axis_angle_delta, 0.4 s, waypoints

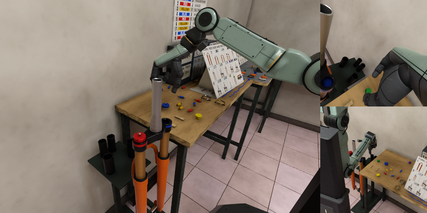R 528 -12 373, 0 -1 -100, 97 24 -1, 28, tips 19 24 148, 20 89 150, 8 53 89, -13 48 79. Base. Camera 300 551 622, 35 -80 -48, -91 -42 3

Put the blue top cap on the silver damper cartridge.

position: 4.1 -12.6 -9.4; rotation: 0.94 0.22 0.26 8.6; gripper: 2.8; thumb: 0.0 0.0 0.0; index: 0.0 0.0 0.0; middle: 0.0 0.0 0.0; ring: 0.0 0.0 0.0
base: 0.0 0.0 0.0
